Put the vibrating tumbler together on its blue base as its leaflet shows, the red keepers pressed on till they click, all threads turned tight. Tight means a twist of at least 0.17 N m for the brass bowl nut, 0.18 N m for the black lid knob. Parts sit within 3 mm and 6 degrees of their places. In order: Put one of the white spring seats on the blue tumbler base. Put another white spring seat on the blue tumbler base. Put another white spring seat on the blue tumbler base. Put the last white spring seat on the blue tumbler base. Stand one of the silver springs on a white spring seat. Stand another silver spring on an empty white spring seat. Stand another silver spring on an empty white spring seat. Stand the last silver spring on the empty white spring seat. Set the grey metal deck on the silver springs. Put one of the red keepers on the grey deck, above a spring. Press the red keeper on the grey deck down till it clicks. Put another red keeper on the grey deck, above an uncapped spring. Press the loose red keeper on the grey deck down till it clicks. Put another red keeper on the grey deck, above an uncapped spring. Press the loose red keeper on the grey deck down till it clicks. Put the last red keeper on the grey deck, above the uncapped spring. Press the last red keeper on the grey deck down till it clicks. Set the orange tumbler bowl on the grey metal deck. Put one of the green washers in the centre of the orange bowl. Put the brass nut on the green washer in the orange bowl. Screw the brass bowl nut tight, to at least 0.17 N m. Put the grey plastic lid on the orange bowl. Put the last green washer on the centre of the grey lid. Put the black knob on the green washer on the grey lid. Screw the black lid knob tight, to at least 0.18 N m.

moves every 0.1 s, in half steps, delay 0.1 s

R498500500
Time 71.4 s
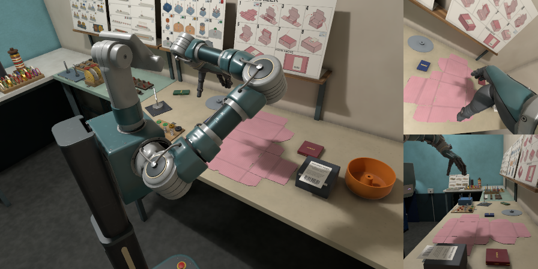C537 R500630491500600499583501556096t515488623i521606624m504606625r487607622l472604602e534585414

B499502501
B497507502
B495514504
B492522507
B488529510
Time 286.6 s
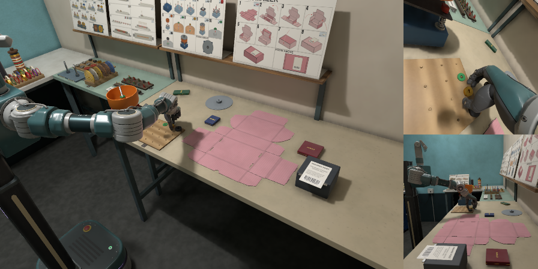C537 R445705544500600500492500600035t515522624i524572625m506572625r490540566l478539560e427632445

Rt500504500i500496500m500495500
Rt500504500i500496500m500495500
Ri500496500m500495500
Rt500504500i500496500m500495500
Rt500504500i500496500m501495500
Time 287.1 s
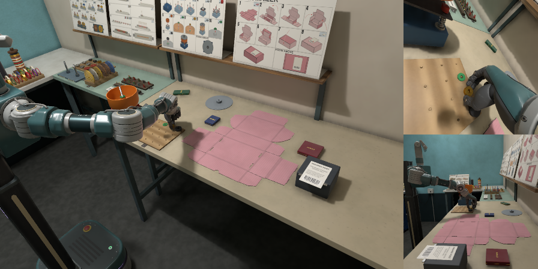C537 R445705544500600500492500600022t515528624i524566625m506564625r490540566l478539560e427632445

Rt500499500i500496500m501500500
Rt500503499i500499500m500499499
Rt501509498i499498499m499496498r500500498l501500498
Rt501514496i499496498m499494497r500500497
Rt501510498i499496499m500495499l501500497
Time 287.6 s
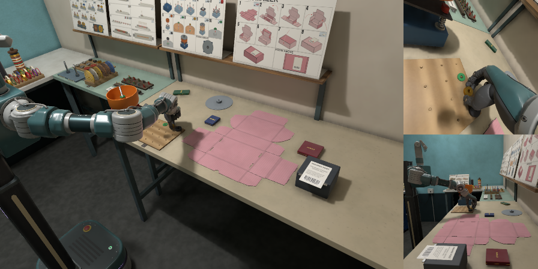C537 R445705544500600500492500600019t515529624i524564625m506563625r490540565l479539559e427632445

R496490499i499495499r500500497
R496480499m500495499r500500497l501500497
R494474501m500495498
R492470503r500500497l500500498
R485460504l500500498
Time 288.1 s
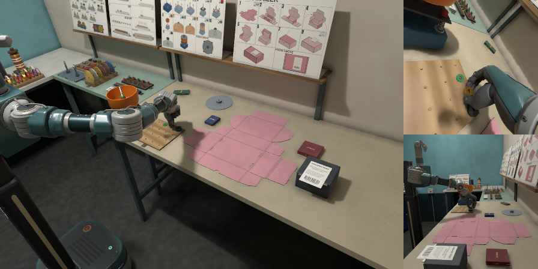C537 R444702544500600500492500600018t515530624i523564625m506562625r490540561l479539555e427630444

R479448505500494500500
R471432506500470500500t500510497r500501497l500501498
R469420508500442500500
R466418509500422500500t501511497m500495498e505488547
R466422511500410500500t501513496i500494498m500494497r500501499l500501499e505482565
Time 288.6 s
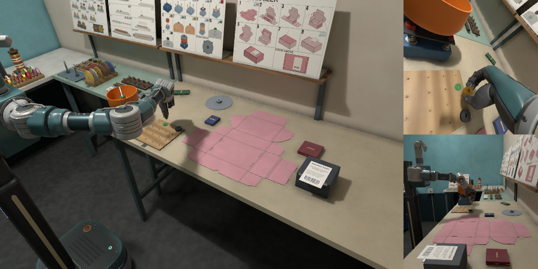C537 R439686546500600500466500594018t515530624i523564625m506562625r490541557l478540552e427627448

R468426509500406500500t501514496i499493498m500493497
R469430508498406500500i499493498r500501499l500501499
R471436508498406500500r500501499
R468438509500404500500
R466444509500404500500e477470602
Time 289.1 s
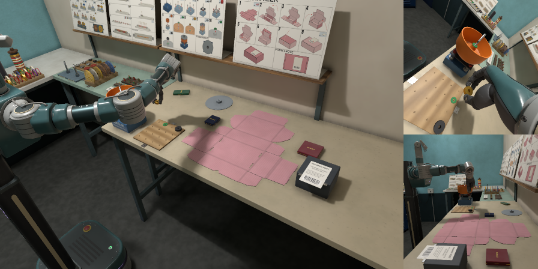C537 R432668548500600500408500538018t515530624i524564625m506562625r490542556l478541551e426623470

R460450510498408500500
R460458510498416500500
R458468512498424500500e467462570
R456474512498426500500e462430565
R452474513498424498500e451404561
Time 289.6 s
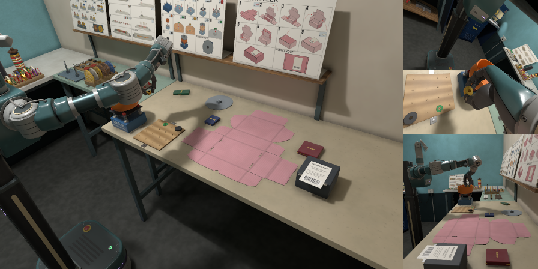C537 R422657551500600500407500464018t515530624i524564625m506562625r490542556l478541551e418611489

R445476514498422498500e440404562
R439476517500416498500e432412561
R433478518500410500500e429426554
R424476521498408500500e432440547
R418474522498414500500e442454538
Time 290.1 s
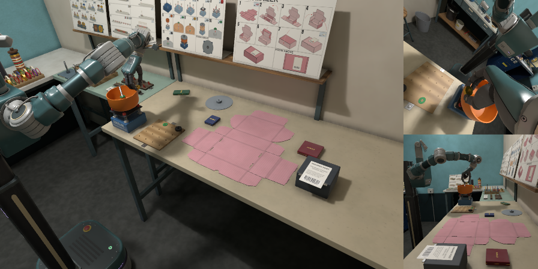C537 R408651556500600500457500410018t515530624i524564625m506562625r490542556l478541551e402589502

R420474523500434500500e451466529
R426476520500456500500e458476524
R441480516500478500500e467486521
R456486512e475492517
R475492506
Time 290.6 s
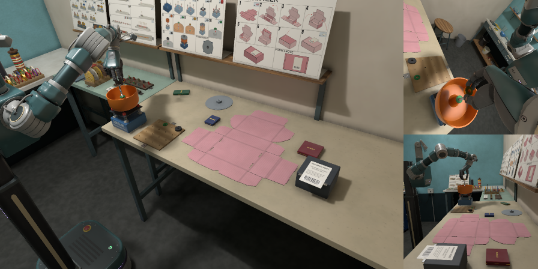C537 R390645561500600500500500400018t515530624i524564625m506562625r490542556l478541551e392582508

hold
hold
hold
hold
R496508501
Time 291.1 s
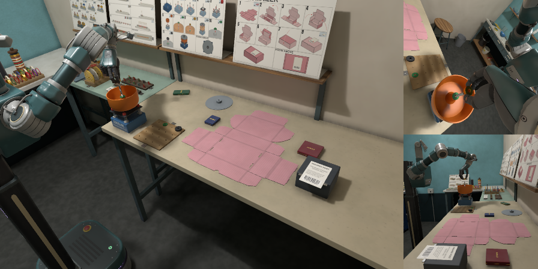C537 R388645561500600500499500400018t515530624i524564625m506562625r490542556l478541551e391582508

R498516502e509518507
R498518502e511522508
R500514500e511520506
R498510500
R496508499
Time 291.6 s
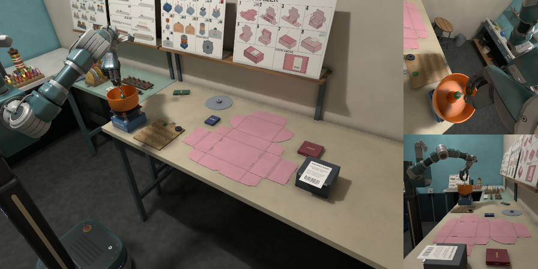C537 R389648562500600500499500400018t515530624i524564625m506562625r490542556l478541551e393586509

R496510499
R496510499e507516505
hold
hold
hold
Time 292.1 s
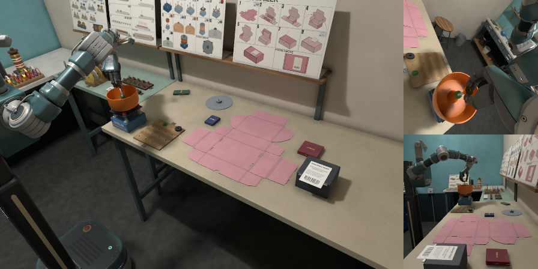C537 R388651562500600500500500400018t515530624i524564625m506562625r490542556l478541551e395588509

hold
R498508500
R498520500
R498530500
R498532500
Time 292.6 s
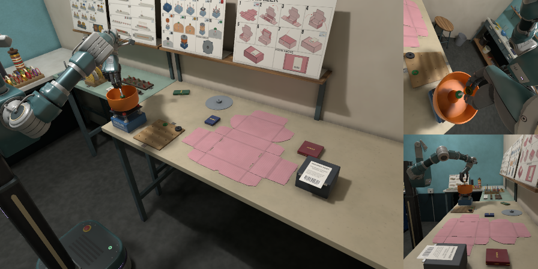C537 R388653562500600500499500400018t515530624i524564625m506562625r490542556l478541551e395589509

R498532500
R498530500
R498524500t503513496r499501500e509524505
R498518500e512526504
R498514500
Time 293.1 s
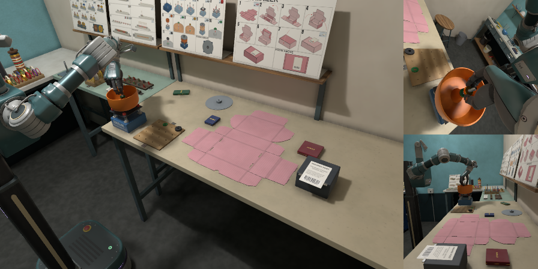C537 R388661562500600500500500400018t515530624i524564625m506562625r490542556l478541551e398595510

R498512500
hold
hold
hold
R498500500500546500500
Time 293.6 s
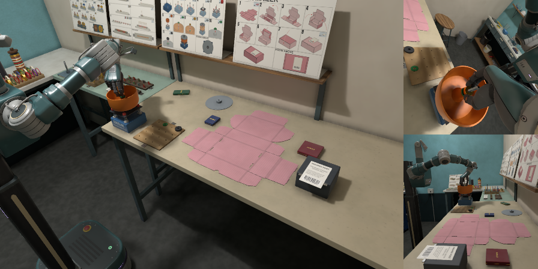C537 R388663562500600500500500400018t515530624i524564625m506562625r490543556l478541551e398596510

R498500500500594500500e520514487
R498500500500616500500
R498498500500618500500
R498500500502620500500e565530431
R498500500502620500500e575548414
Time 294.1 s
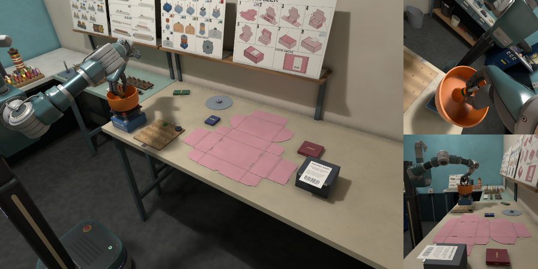C537 R388663562501600499425500433018t515531624i524564625m506562625r490543556l478541551e408600501

R498498500502620502500e571546401
R498498500502620502500
R498498500502620500500
R498498500502618500500e524470403
R498498502502614502500
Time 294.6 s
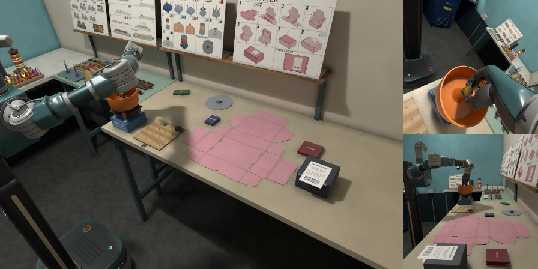C537 R388663562501600499405501533018t516530624i524564625m506562625r490543556l478541551e421602475

R498498502502610500500e492434432
R496498501502600500500m499495498
R494498501502588500500e454396481
R494500501502580500500
R496498499502568500500e420386523
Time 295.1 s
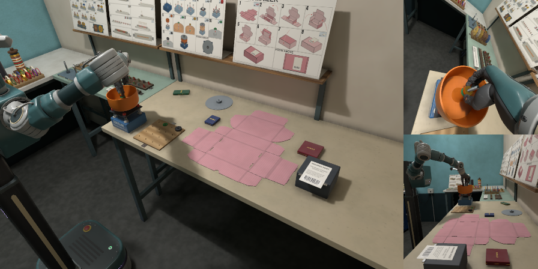C537 R389663562500600499466501594017t516530624i524563625m506560624r490543556l478541551e412579467

R496498499500554500500e443430520
R496500499500546500500e468466513
R498500500500546500500e480482513
R498498502500546498500e490494513
R496500501500556498500e510516514
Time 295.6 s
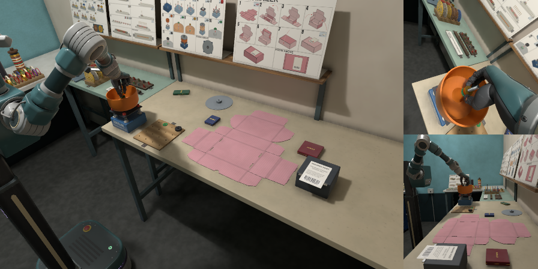C537 R388663562499600499513501599017t515530624i524563625m505560624r490543556l478541551e403568471

R498500502500576500500m500497499e527538522
R498500502500596500500e532554541
R498500502500608500500e518554567
R500500502500616500500
R500500502500618500500
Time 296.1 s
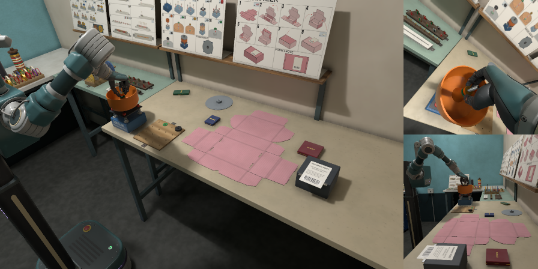C537 R388663561499600500578501562017t515530624i524563625m505560625r490543556l478541551e406578483

R498500502498620498500
R498500500498620500500
R498500500498620500500e469536576
R498500500498618502500
R498500500498608502500
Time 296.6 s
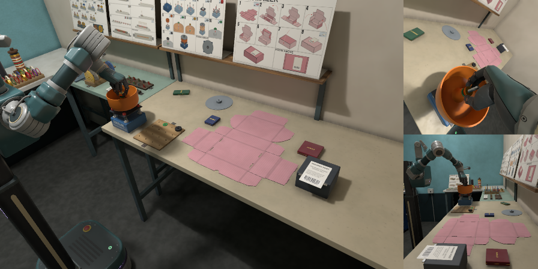C537 R388663562500600501593500462017t513529624i523562625m505561625r490543556l478541551e396583504

R498500500498568500500
hold
Rt506515496
R500500498500502502500
hold
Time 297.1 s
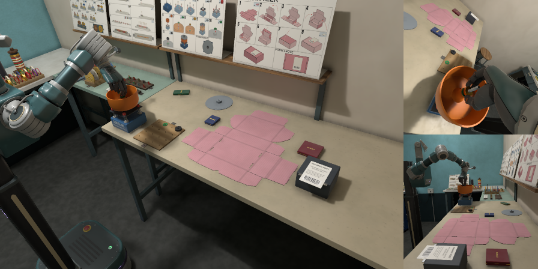C537 R388663562501600500570499429017t513530624i523562625m505561625r490543556l478541551e395586507

Rt504510498i500496499m500498500
Rt501503500i500499500m500499500
Rt500499500i500501500m500501500
Rt500499500i500502500m500502500
R498500500500488500500t501499500i500503500m500502500
R496500499500448500500t501499500i500503500m500503500
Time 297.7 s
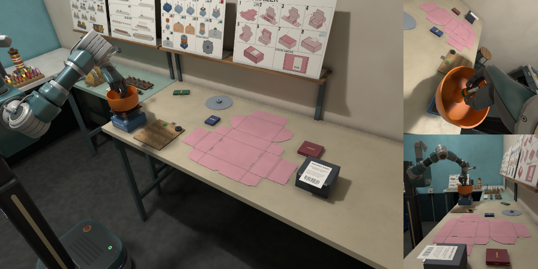C537 R389663562500600500570500429022t512526624i524564625m505563625r490543556l478541551e395586507

R496498499500408500500t501498500i500503500e518476462
R494498499498386500500t501498499
R496498499498382500500t500499499e538482435
R496500499500382500500
R498498500500384500500t501501500m500503500r500499502l500500503e556502411
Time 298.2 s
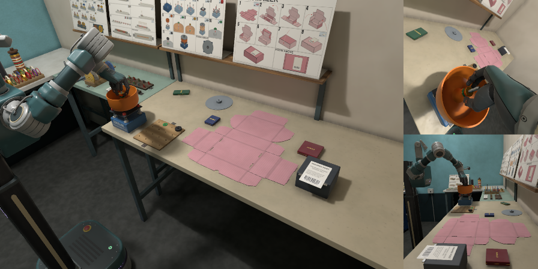C537 R388663562500600499600500508027t513525624i524567625m505565625r490543556l478541551e403581492

R496498499500384500500t501501501i500501500m501503500r500498506l500499503
R496498499500384500500r500499504l501498506e559528402
R496500499502388500500
R498500500502396500500r500500502l501499504e542538419
R498500500500408500500t501500500
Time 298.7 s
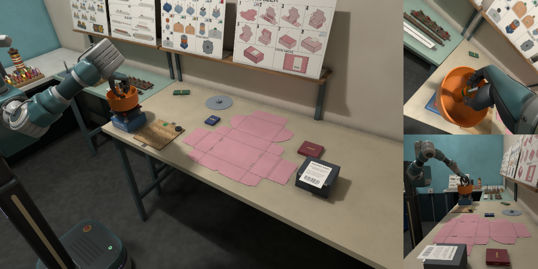C537 R388663562500600499545501589028t514526624i524568625m506568625r490541561l479539557e417587470

R498498502500418500500r500500502l500500502
R498500502502426502500r500500502
R498500502502428502500r500500502e529572480
R498498500500426500500r500500502e534598491
R500500498500424500500e530612504
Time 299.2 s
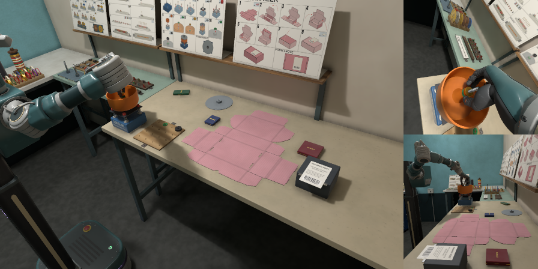C537 R388663562500600500475500597028t515526624i524568625m506568625r490541564l478539559e424602463

R500500500500416500500r500499501e519610525
R498502500500406500500e507606548
R496500499500394500500r500499501
R496500499498386500500
R496498499500382498500
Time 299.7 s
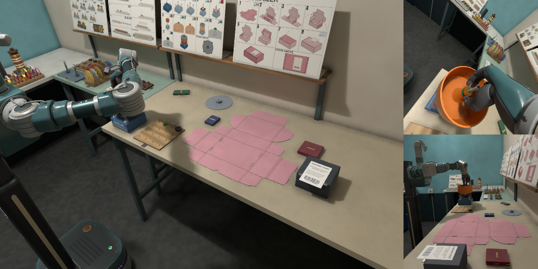C537 R388663562500600500412500547028t515526624i524568625m506568625r490540566l478539559e424623477

R496498499500382498500
R496500499498382498500
R496500499498382498500
R496498501499382496500
R496498501499382496500
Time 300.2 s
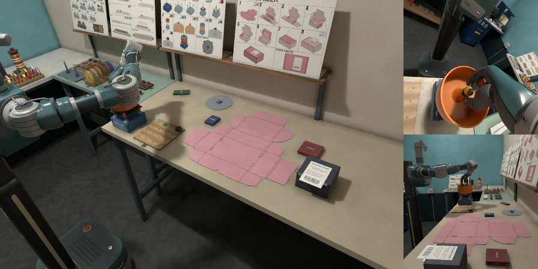C537 R388663562498600500416499446028t515526624i524568625m506568625r490540566l478539559e413624501

R496496499499382496500e435358557
R500494498501382496500e435368541
R500496498501400496500e452426527
R500498500498442498500
hold
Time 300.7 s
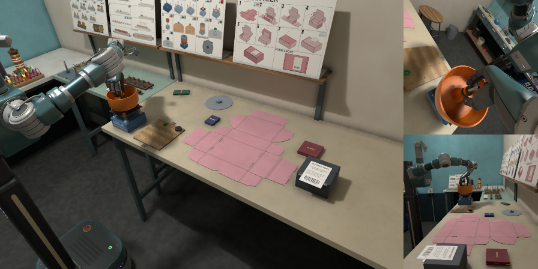C537 R388663562500600500496500400028t515526624i524568625m506568625r490540566l478539559e401601510

hold
hold
Rt500505500i500496500m500496500
Rm500495500
Rt500505500i500496500m500495500
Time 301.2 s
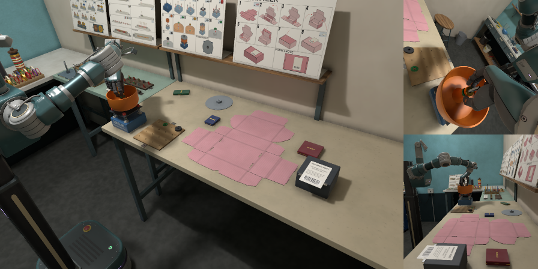C537 R388663562500600499499499400024t515527625i524566625m506566625r490540566l478539559e401601510

Rt500499500i500495500m500495500
Rt500499500m500500499
R498500498500508500500t500504499i500499500m500499499
R498500500502546500500t501511497i499499499m500497498r500500498l501500499e509506495
R498500500502590500500t501514497i499498499m500495499r500500497l501500497
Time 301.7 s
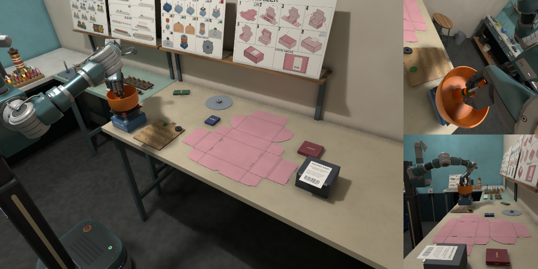C537 R388663562500600500486500401020t515529624i524563626m506564625r490540566l478539559e402601510

R498500498500612500500i499496499e533512466
R498498498500618502500t502512497i499494498m500494498r500500497
R496498497500618500500t502514496m499493497r500500497l501500498e546500436
R496500497500618500500i499493498l501501498e556514419
R496498499502618500500i499494498r500500497l500501498e560526406
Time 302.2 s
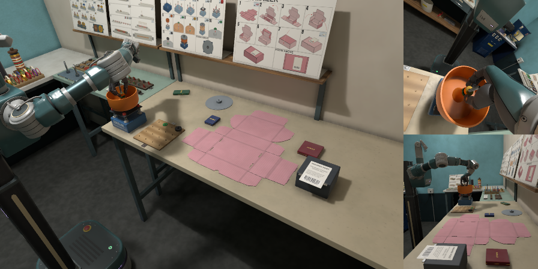C537 R388663562501600499408501461018t514530624i524563625m506563625r490540561l479540555e413603496

R496498499502620502500l500500498
R496498499502620502500r500501497l500500498e539492397
R496498499502618500500
R496498501502612500500e509454414
R496498501504606501500t502514496i499493498r500501498l500501498
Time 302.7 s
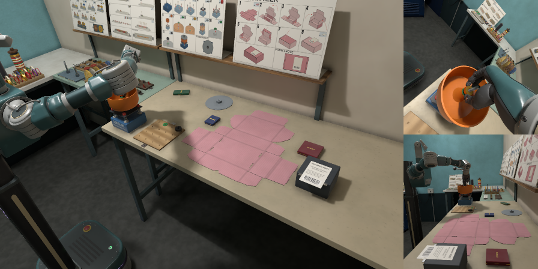C537 R388663562500600498420501560018t515530624i524564625m506563625r490541558l479540553e421600471

R496498501504596501500e476420458
R494498501502584500500
R493498503500578500500m500495498r500502499l500501500
R495498503502568500500
R496498501502556500500e436420523
